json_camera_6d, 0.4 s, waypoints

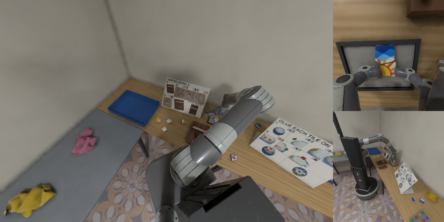R 488 79 1077, 1 61 79, -86 -39 32, 31, tips 0 -30 158, 30 121 160, 0 25 160, -30 121 160. Base. Head -25 53. Camera 923, 0 -61 -79
{"arm": {"position": [0.488, 0.079, 1.077], "rotation": [-0.509, 0.685, -0.521, -0.861, -0.395, 0.322], "gripper": 0.031, "thumb": [0.000, -0.030, 0.158], "index": [0.030, 0.121, 0.160], "middle": [0.000, 0.025, 0.160], "ring": [-0.030, 0.121, 0.160]}, "base": [0.000, 0.000, 0.000], "head": [-0.436, 0.917]}

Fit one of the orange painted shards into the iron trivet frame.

{"arm": {"position": [0.488, 0.079, 1.077], "rotation": [-0.509, 0.685, -0.521, -0.861, -0.395, 0.322], "gripper": 0.038, "thumb": [0.000, -0.034, 0.158], "index": [0.030, 0.120, 0.161], "middle": [0.000, 0.029, 0.161], "ring": [-0.030, 0.120, 0.161]}, "base": [0.000, 0.000, 0.000], "head": [-0.434, 0.917]}
